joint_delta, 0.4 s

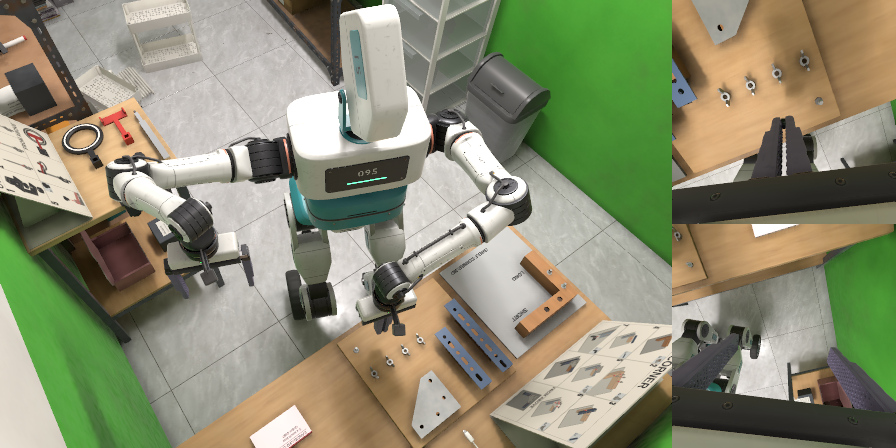R joints 147 70 -113 105 -63 115 -143, 349 -381 296, 0 0 -100, 0 -100 0, 128. L joints 109 5 -108 85 111 -76 82, 442 -26 93, 0 0 -100, 14 -99 0, 6. Torso joints 276. Base. Camera 880 -246 1312, -52 12 -84, 22 98 1

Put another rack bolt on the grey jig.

L531656482614490492454494 B500500500
